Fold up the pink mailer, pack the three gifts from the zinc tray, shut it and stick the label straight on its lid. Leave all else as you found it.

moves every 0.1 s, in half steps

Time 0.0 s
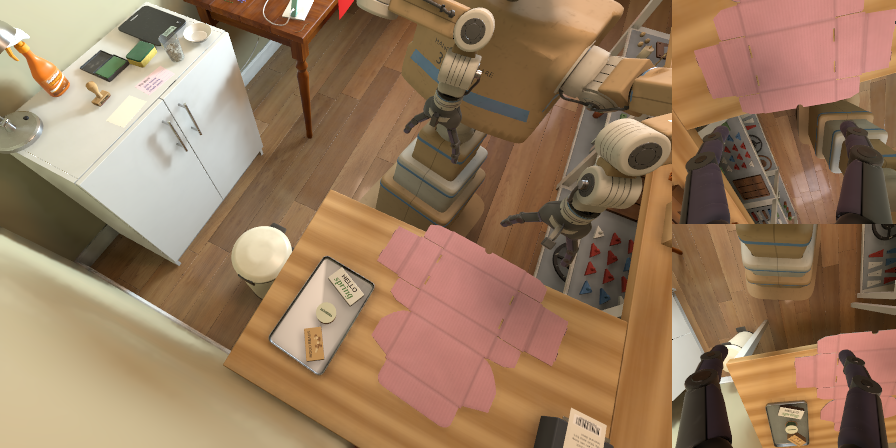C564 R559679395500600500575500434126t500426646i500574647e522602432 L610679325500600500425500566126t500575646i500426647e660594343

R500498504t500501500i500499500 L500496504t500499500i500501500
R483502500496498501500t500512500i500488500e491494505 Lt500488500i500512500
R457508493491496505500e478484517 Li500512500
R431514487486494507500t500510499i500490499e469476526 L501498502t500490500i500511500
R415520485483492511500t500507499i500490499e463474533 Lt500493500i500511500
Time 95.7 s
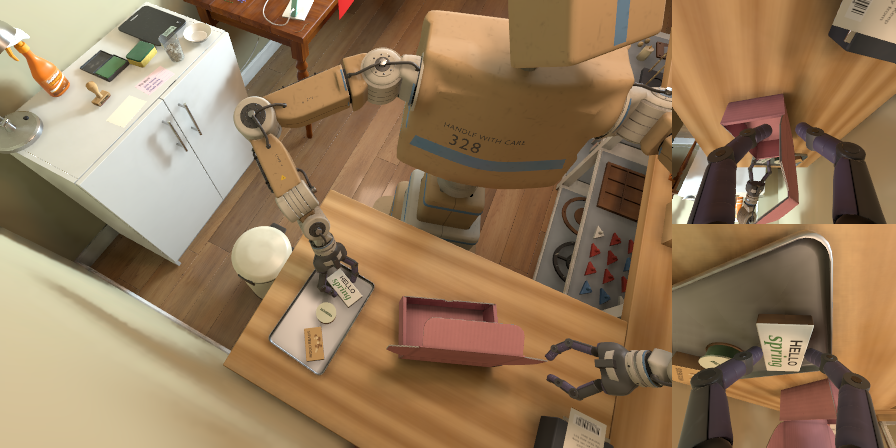C564 R502730315530586460580500560047t500467646i500531646e455648388 L612696261454588506478495403027t500522646i500478646e670621308

R503502501i500503500
R503506501t500498500i500503500
Ri500501500
R501500502
Rt500505500i500496500
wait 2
Rt500501500i500500501
Rt500504499i500493499
Rt500509498i500487497
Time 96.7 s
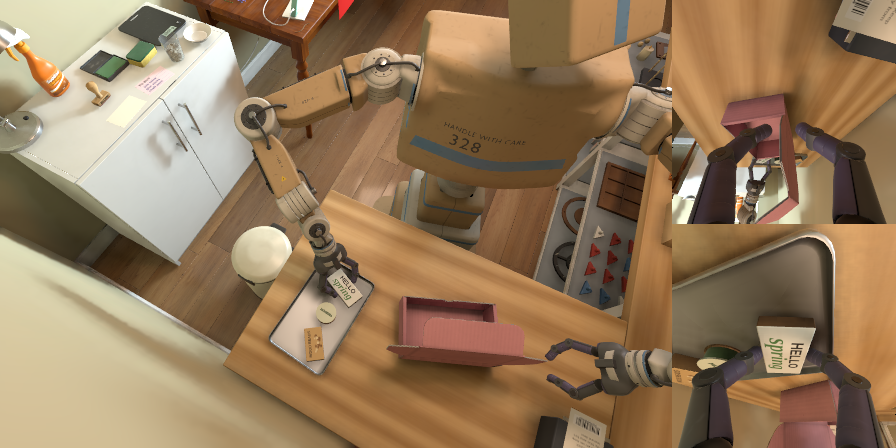C564 R502731315530586460580500560048t500468646i500533646e455649387 L612696261454588506478495403027t500522646i500478646e670621308

Rt500512497i500483496
hold
R501496504i500483497
R501480504
R503460501t500511498
R503446501
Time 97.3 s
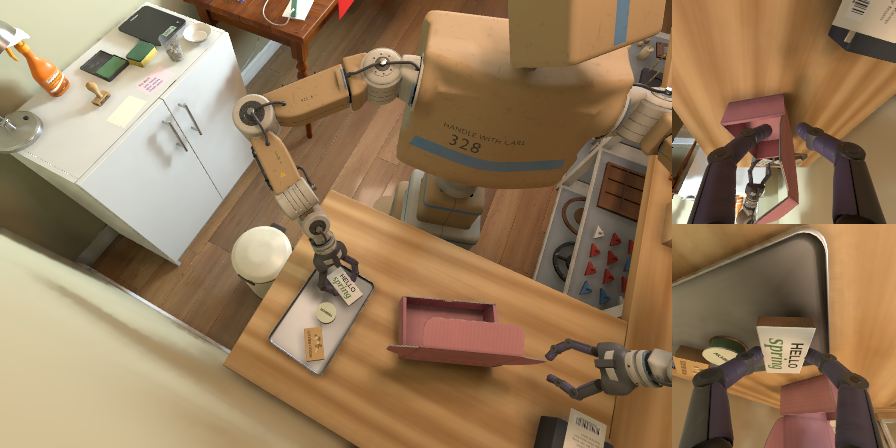C564 R502725315530586460580500560045t500469646i500531646e454647388 L612696261454588506478495403027t500522646i500478646e670621308

R501444502
R501466502
R502486499
hold
hold
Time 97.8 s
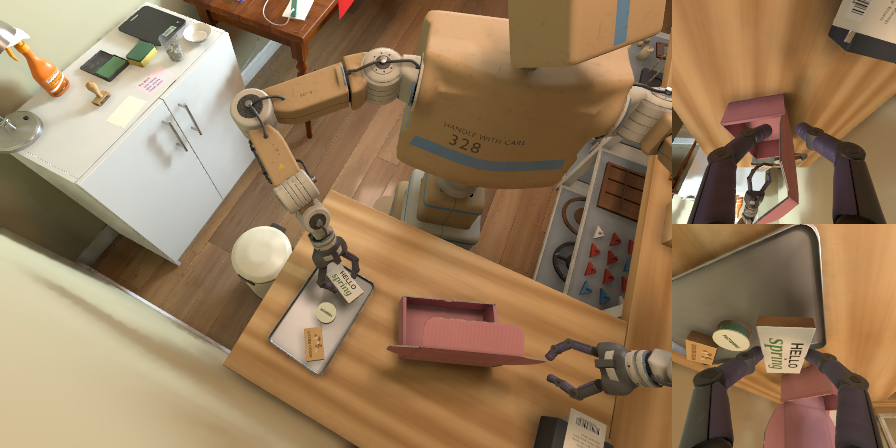C564 R502720315530586460580500560045t500469646i500531646e454644389 L612696261454588506478495402027t500522646i500478646e670621308

R514472497500504500500e501482487
R526446488500510500500e505476474
R543434473500520500500
R558436457500534500500
R569452440501546502500
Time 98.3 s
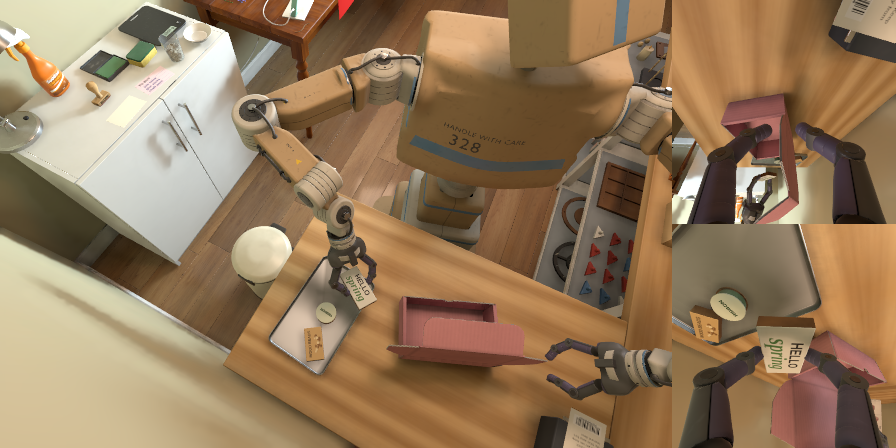C564 R512706307522586454590500543045t500469646i500531647e457639379 L612696261454588506478495402027t500522646i500478646e670621308

R576472429501554502500
R585482430500554500500e598476369
R591488440500546500500e614460382
R598494453500538500500e628450398
R602500464500528500500e629456424
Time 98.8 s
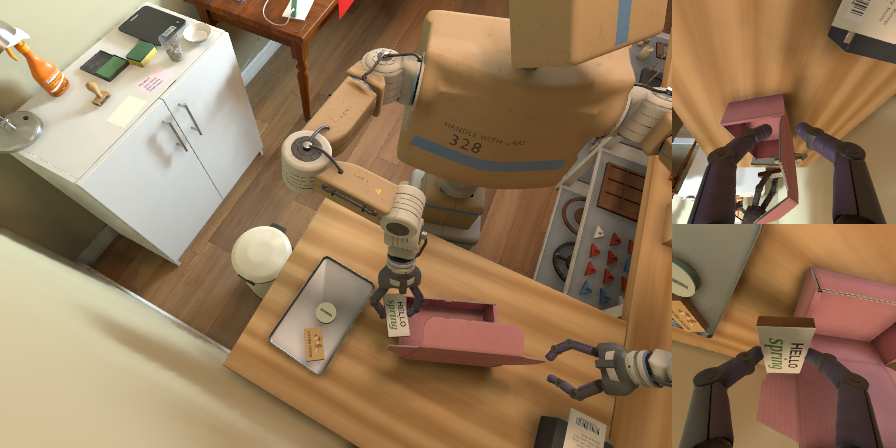C564 R536704290501587450600500503045t500469646i500531647e484630347 L612696261453588506478495403027t500522646i500478646e670620308

R605502473498520501500e629472441
R601506479498514501500e623482458
R588526484500512500500e611500471
R569548489499508498500e588526478
R537568495499504498500
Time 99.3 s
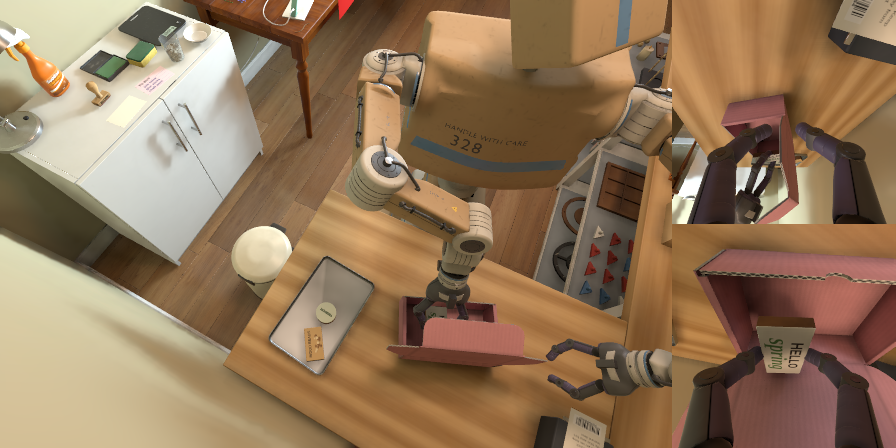C564 R559712285495587450600501491045t500469646i500531647e515627336 L613696261453588506478495402027t500522646i500478646e670621308

R513580500
R500576504
R498568505
R500548504
R499528503t500508498i500487497
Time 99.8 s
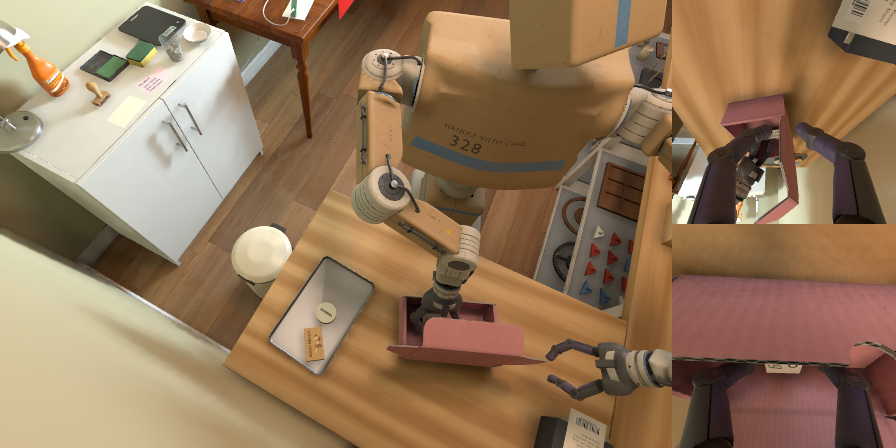C564 R559730284495587450600500491045t500469646i500531647e519641336 L612696261453588506478495403027t500522646i500478646e670621308

R499510503t500503499i500496499
Rt500499500i500501500
Rt500497500i500503500
Rt500495500i500505500
Rt500492500i500508500
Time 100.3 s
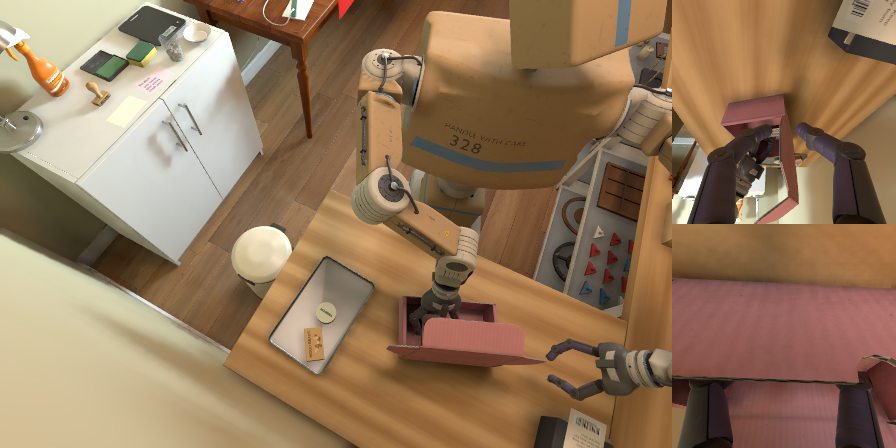C564 R559731284495587450600500491053t500465646i500534646e519642336 L612696261453588506478495402027t500522646i500478646e670621308

Rt500495500i500508500
Ri500505500
hold
R499498503i500499500
Ri500499500
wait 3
R497498503
R495498504i500499500 L498496505
R495498504 L496496506
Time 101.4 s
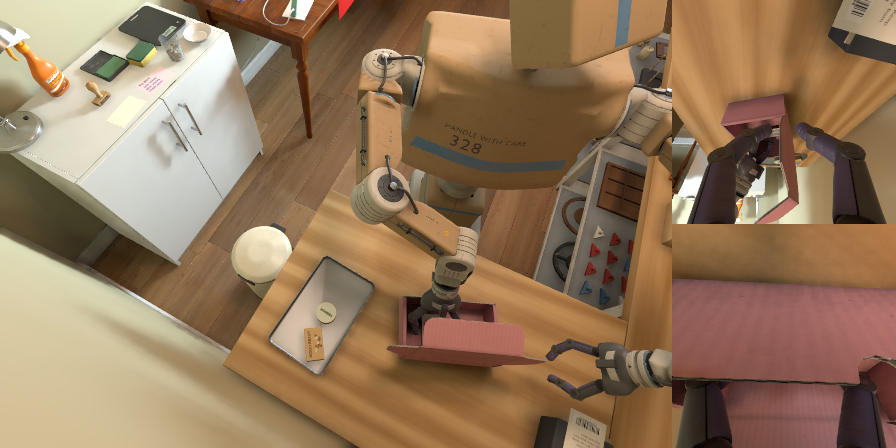C564 R559731284495587450600500491062t500461646i500540646e518642336 L612696261453588506478495403027t500522646i500478646e670621308

hold
R497498503i500498500
hold
R497496503
R499474503
R499444503
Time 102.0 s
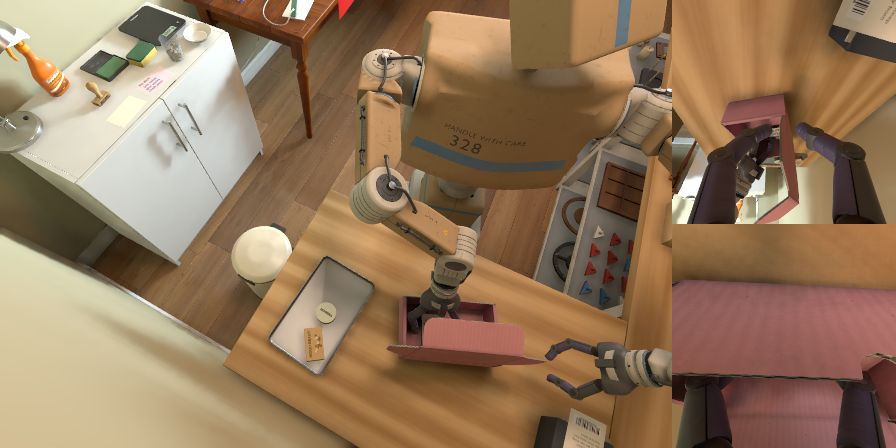C564 R559729285495587450600500491061t500461646i500538646e518641336 L612696261453588506478495403027t500522646i500478646e670621308

R499418503i500500501
R497406503i500501500
R486406507
R470416511e474430512
R442446517e451444516
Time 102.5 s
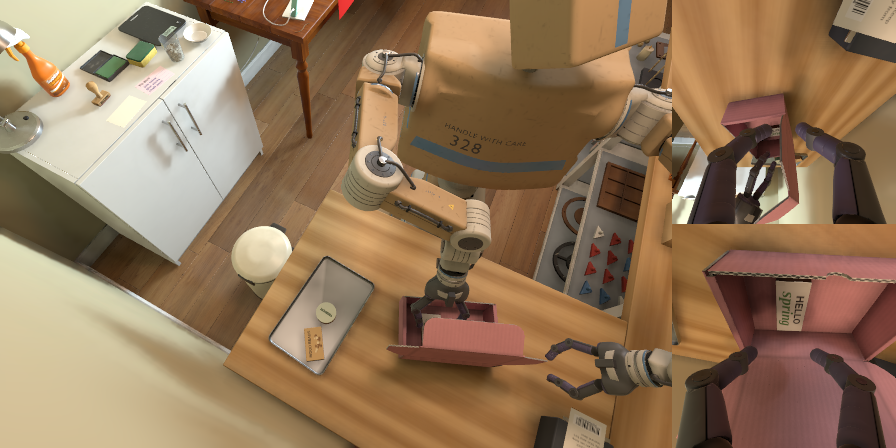C564 R555706286495586450600500491061t500461646i500539647e513625337 L612696261453588506478495403027t500522646i500478646e670621308

R415476523e423472523
R401492527i500499500 L497496503500500500500
R402496524 L499498503
R401496514500498500500
R401496505500494500500
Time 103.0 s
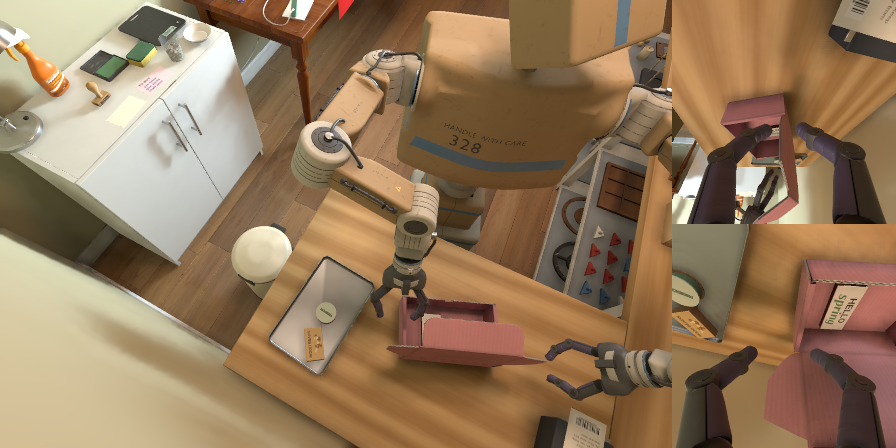C564 R530703291496586450600500492061t500461646i500539647e489621346 L612696261453588506478495402027t500522646i500478646e670621308

R402498494501492502500
R403500485500490500500
R403500475500490500500
R405500469500488500500
R409504468498486501500
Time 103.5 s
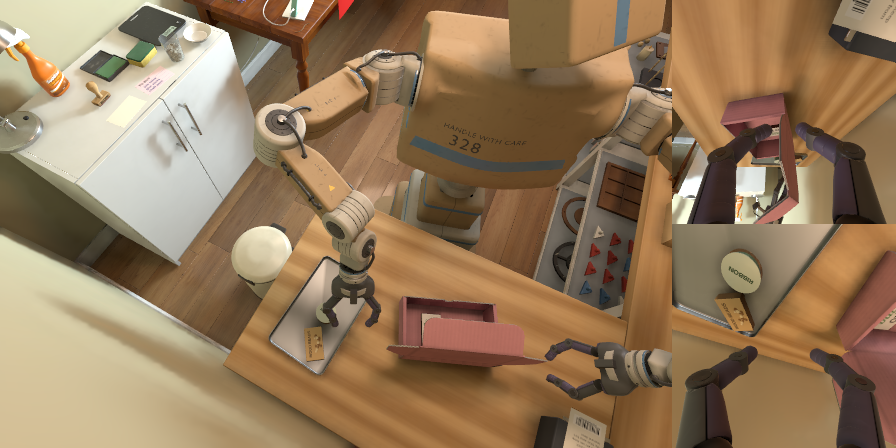C564 R504704285501587450600500501061t500461646i500538647e470625360 L612696261453588506478495402027t500522646i500478646e670621308

R409512468498486501500
R419534473498488501500
R431552477498490501500
R447558484498494501500
R463550488498496501500
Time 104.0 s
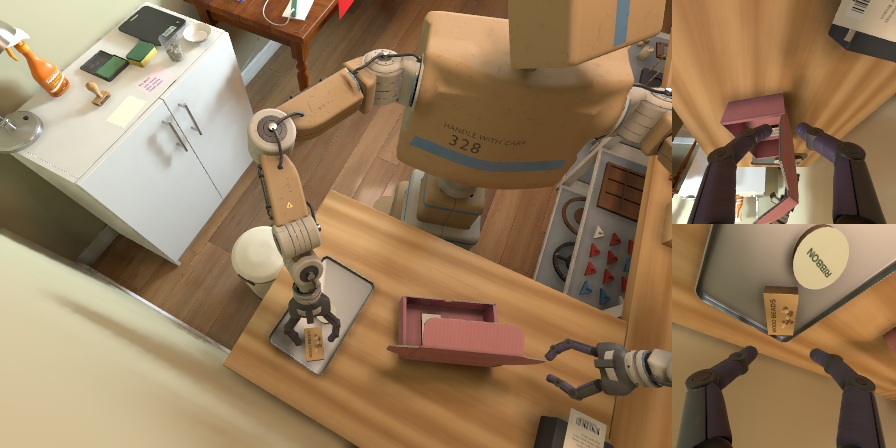C564 R483714278506586450599500511061t500461646i500538647e466633363 L612696261453588506478495402027t500522646i500478646e670621308

R483528496
R498506501501498502500
hold
R503496501
hold
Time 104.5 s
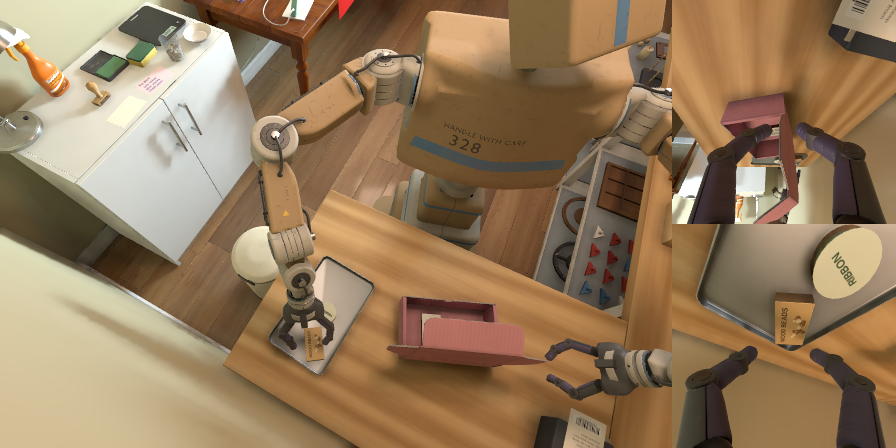C564 R481718277506587450599500513061t500461646i500538647e467636362 L612696261453588506478495403027t500522646i500478646e670621308

hold
hold
R505496502
L503498503
R505496502
hold
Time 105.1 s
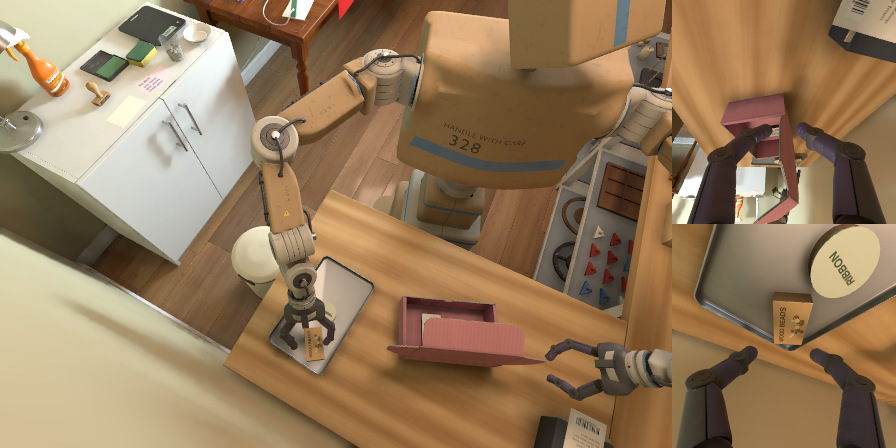C564 R481718277506587450599500513061t500461646i500538647e467636362 L612696261453588506478495403027t500522646i500478646e670621308

hold
R504516505499502498500
R507534508
R507540508500502500500
R507538506e511520489
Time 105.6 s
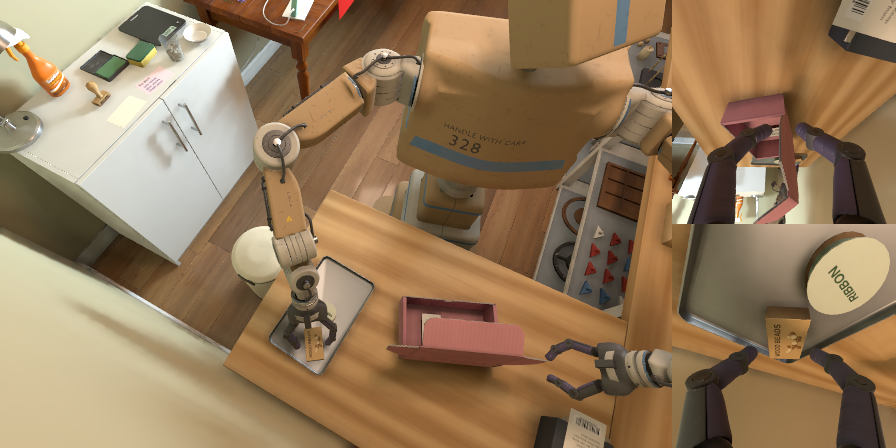C564 R482725277506587450599500512061t500461646i500538647e468639362 L612696261453588506478495402027t500522646i500478646e670621308

R504532505e511516489
R501526504
R501514504
hold
hold
Rt500505500i500495500 L501498504
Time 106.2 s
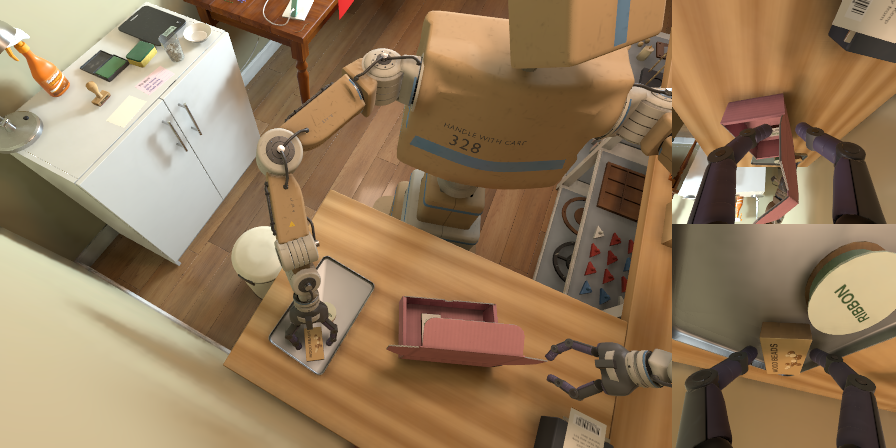C564 R483731278506586450599500511060t500461646i500538646e469642361 L612696261453588506478495403027t500522646i500478646e670621308

hold
Rt500505500
Rt500505500i500495500
Rt500505500i500495500
Rt500505500i500495500
Rt500505500i500495500
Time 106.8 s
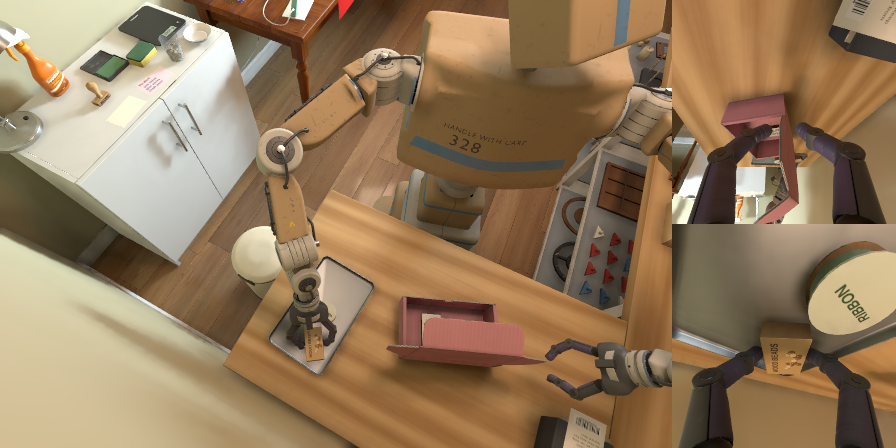C564 R483731278506586450599500511047t500468646i500532646e469642361 L612696261453588506478495402027t500522646i500478646e670621308

Rt500505500i500495500
Rt500505500i500495500
Rt500501500i500499500
Rt500505499i500493499
Rt500509498i500487497
Rt500512497i500483496
hold
R501496504t500512497i500483496
R501480502
R501458502t500510497i500486496
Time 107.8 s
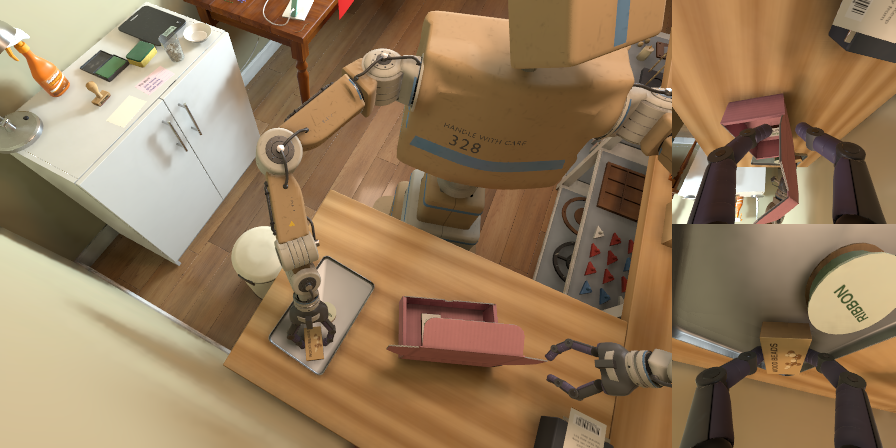C564 R483729278506587450599500511039t500472646i500528647e468641361 L612696261453588506478496403027t500522646i500478646e670621308

R503444503t500507499i500491498
R503444503t500505499i500493498
R503466501
R501486502
Rt500506498i500491498
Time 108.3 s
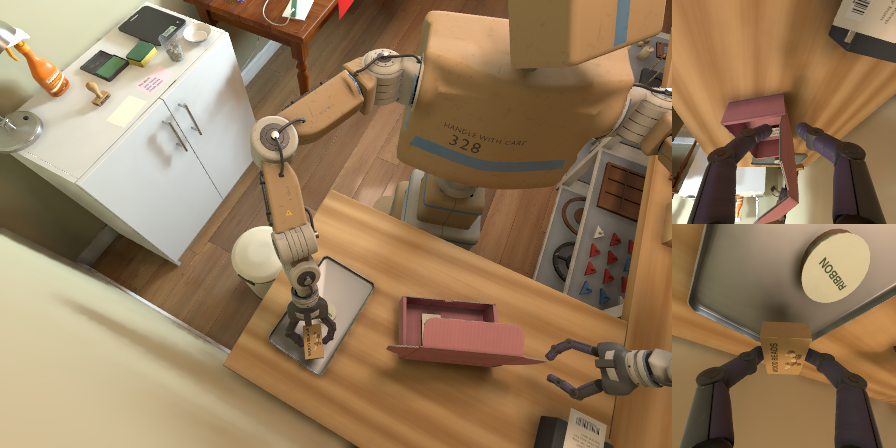C564 R483720278506587450599500511040t500472646i500529646e467636362 L612696261453588506478495402027t500522646i500478646e670621308

Rt500508498i500489498
R503494503t500509498i500487497
R514474503500502500500t500510497i500485496
R532452505500504500500t500511497i500483495
R553438510500506500500t500512497i500482495
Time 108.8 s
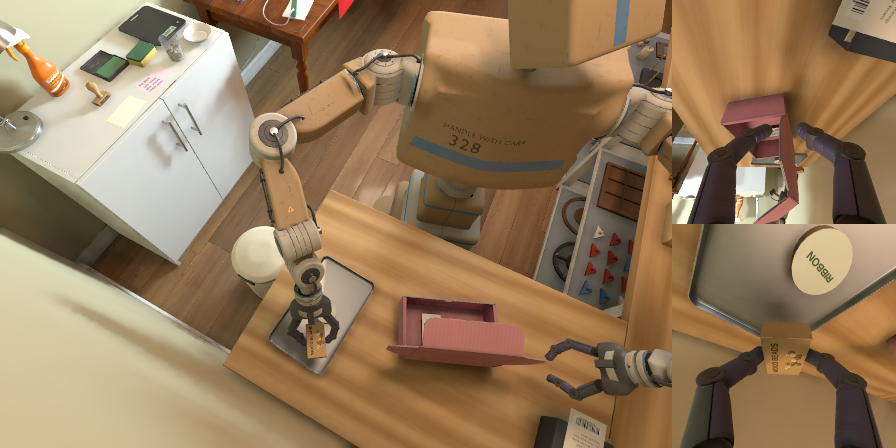C564 R486714278505586450600500510039t500472646i500528646e467633363 L612696261453588506478496403027t500522646i500478646e670621308

R569438519500506500500e513464489
R587452527500508500500e522466479
R594474533500510500500
R599484536500512500500
R601486535500510500500
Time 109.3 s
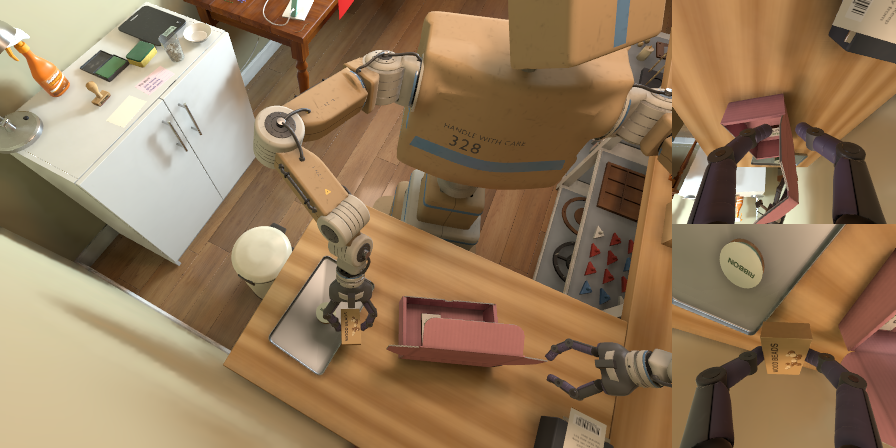C564 R506705284501586449600500503039t500472646i500528646e472626358 L612696261453588506478496403027t500522646i500478646e670621308

R606490531502510499500
R607492522502510499500
R606496509500508500500e590486443
R604500499500506500500
R601502490502506499500
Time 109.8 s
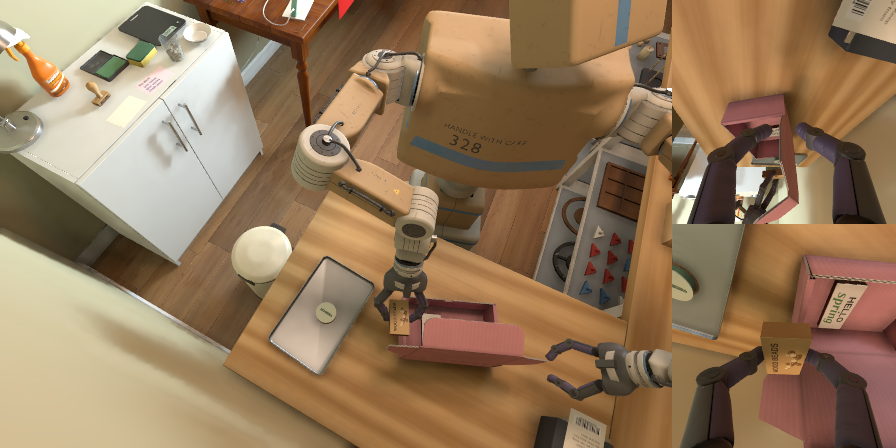C564 R537703289497586449600500494039t500472646i500528646e493623343 L612696261453588506478495403027t500522646i500478646e670621308

R601506485502504499500
R596514483500502500500
R586528485498502501500
R554552490
R520572497499500498500
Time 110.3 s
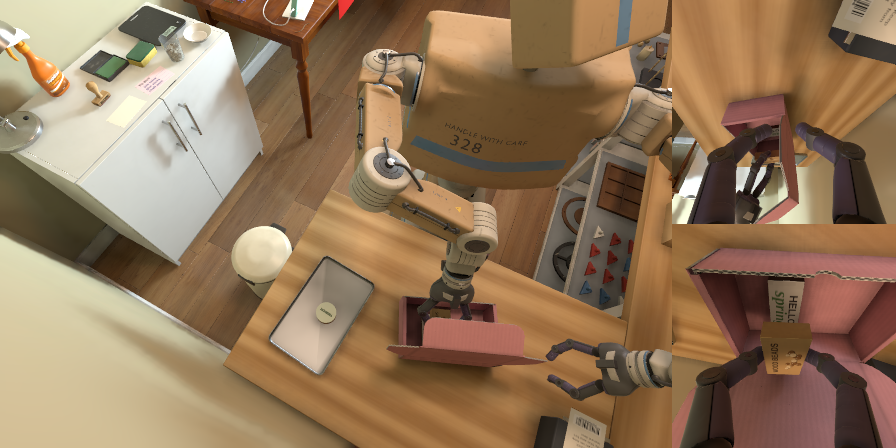C564 R559709285495587450600501491039t500472646i500528646e518629336 L612696261453588506478495403027t500522646i500478646e670621308

R503574501e509546496
R497566503
R497544503
R499524503t500508498i500487497
R499510503t500503499i500495499
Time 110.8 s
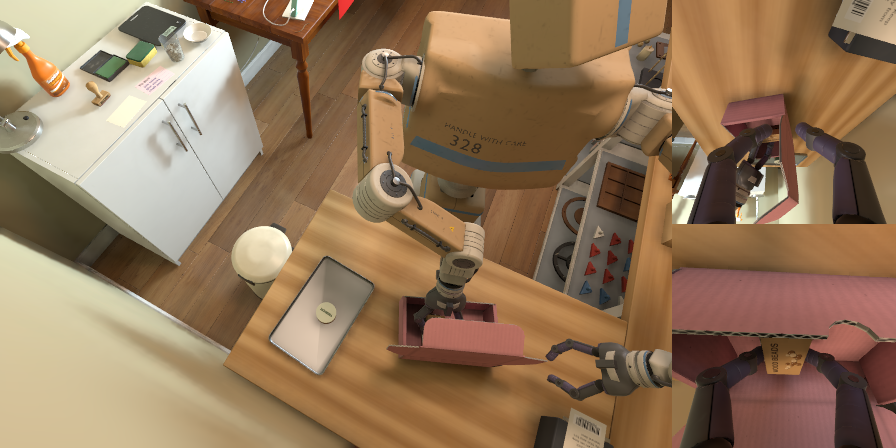C564 R561726284496587450600500491039t500472646i500528646e520639336 L612696261453588506478495402027t500522646i500478646e670621308

Rt500499500i500501500
R497498503t500497500i500503500
Rt500495500i500505500
Rt500491500i500508500
Rt500494500i500506500
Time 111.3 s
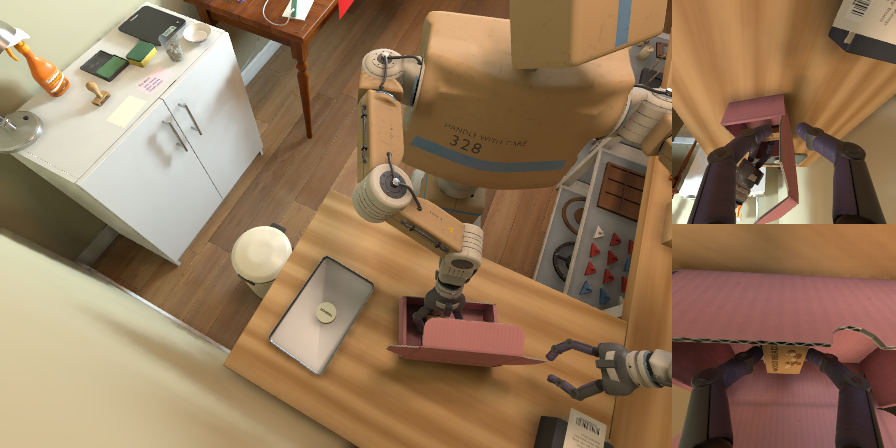C564 R560727284496587450600500491051t500466646i500534647e519639336 L612696261453588506478495402027t500522646i500478646e670621308

Ri500503500
hold
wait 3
R495498504 L498496505
hold
hold
